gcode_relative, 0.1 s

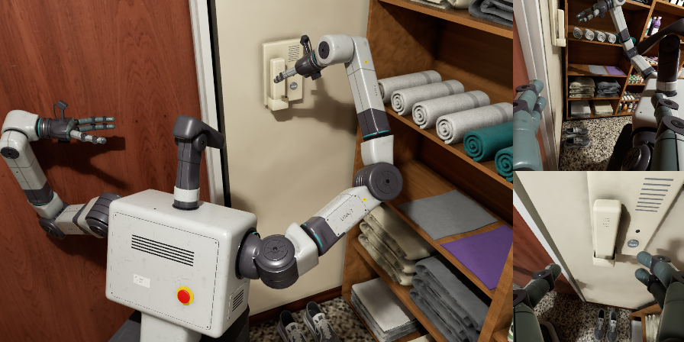R 652 -106 505, 49 68 -55, 82 -57 3, 92, tips 0 -55 145, 12 54 147, -12 54 146. L 260 330 419, 50 -85 -15, -85 -52 10, 126, tips 0 75 145, 12 -74 147, -12 -74 147. Camera -613 -554 981, 77 36 -53, 40 -92 -3

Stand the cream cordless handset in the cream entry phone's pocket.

T1 G91 G1 X0.0 Y-0.6 Z0.1 A0.0 B0.0 C0.0 S92.5
